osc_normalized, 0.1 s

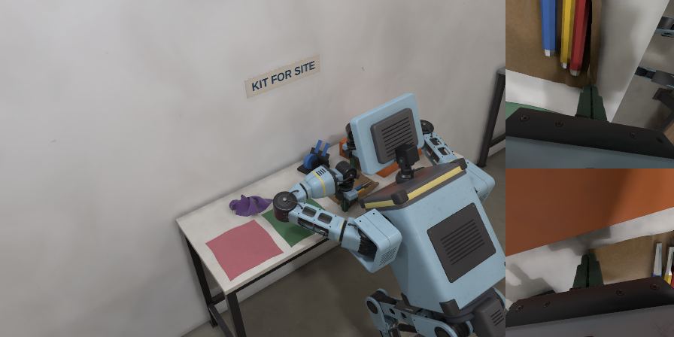R 584 -109 27, -1 0 -100, -100 -4 1, 2. L 380 119 13, 2 0 -100, -100 -2 -2, 1. Base. Camera -668 1016 1213, 75 -34 -56, -49 -86 -13

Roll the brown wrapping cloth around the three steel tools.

[0.000, 0.000, 0.000, 0.000, 0.000, 0.000, 0.99, 0.006, -0.001, 0.025, 0.000, 0.000, 0.000, 1.00, 0.000, 0.000, 0.000]
